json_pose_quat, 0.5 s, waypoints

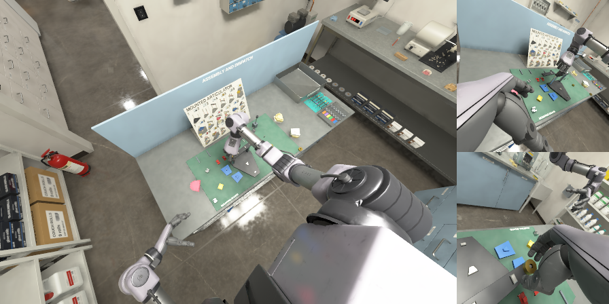R 404 -319 148, -1 4 -100, -39 92 4, 35, tips 15 22 124, 23 72 125, 5 72 125, -11 40 66, -27 38 60. L 298 94 244, -50 -67 -55, -86 47 21, 96, tips 15 12 123, 26 -105 124, 5 -106 125, -16 -106 122, -40 -102 103. Base. Head -48 66. Camera 200 -44 962, 27 -30 -91, -74 -67 0
{"right": {"position": [0.404, -0.319, 0.148], "rotation": [0.000, -0.199, 0.980, 0.020], "gripper": 0.035, "thumb": [0.015, 0.022, 0.124], "index": [0.023, 0.072, 0.125], "middle": [0.005, 0.072, 0.125], "ring": [-0.011, 0.040, 0.066], "little": [-0.027, 0.038, 0.060]}, "left": {"position": [0.298, 0.094, 0.244], "rotation": [0.448, 0.490, -0.731, 0.156], "gripper": 0.096, "thumb": [0.015, 0.012, 0.123], "index": [0.026, -0.105, 0.124], "middle": [0.005, -0.106, 0.125], "ring": [-0.016, -0.106, 0.122], "little": [-0.040, -0.102, 0.103]}, "base": [0.000, 0.000, 0.000], "head": [-0.837, 1.152]}

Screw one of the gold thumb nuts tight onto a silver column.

{"right": {"position": [0.403, -0.319, 0.149], "rotation": [-0.003, -0.198, 0.980, 0.018], "gripper": 0.017, "thumb": [0.015, 0.030, 0.124], "index": [0.022, 0.065, 0.125], "middle": [0.005, 0.065, 0.125], "ring": [-0.012, 0.040, 0.065], "little": [-0.027, 0.037, 0.059]}, "left": {"position": [0.297, 0.094, 0.244], "rotation": [0.447, 0.493, -0.729, 0.158]}}
